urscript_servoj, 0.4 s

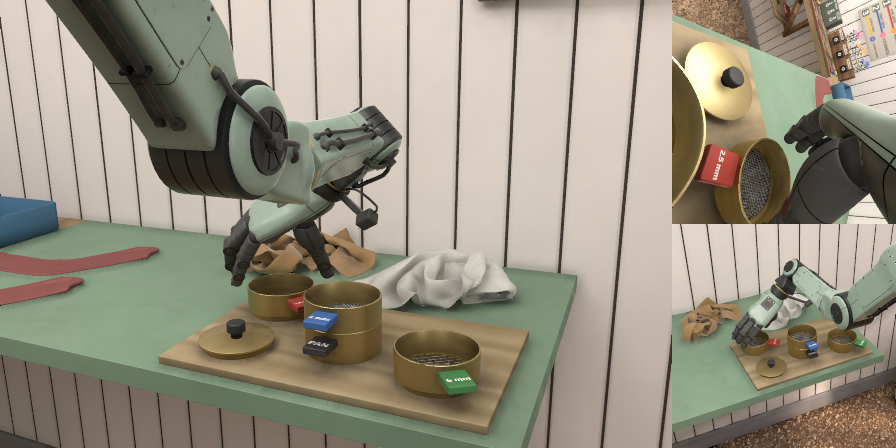R joints 1 34 56 45 -88 -131, 697 133 75, 41 24 -88, -49 87 0, 115, tips 19 -13 148, 28 125 149, 5 125 150, -16 127 146. Torso joints 748. Camera -140 -342 397, 88 40 -25, 41 -91 -2
servoj([0.0137, 0.5887, 0.9731, 0.7823, -1.5419, -2.2869])
rq_move(0)
set_thumb([0.019, -0.013, 0.148])
set_index([0.028, 0.125, 0.149])
set_middle([0.005, 0.125, 0.150])
set_ring([-0.016, 0.127, 0.146])
set_torso([0.748])

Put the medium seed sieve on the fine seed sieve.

servoj([0.0136, 0.6003, 0.8778, 0.7854, -1.4813, -2.3468])
rq_move(1)
set_thumb([0.020, -0.013, 0.148])
set_index([0.027, 0.125, 0.149])
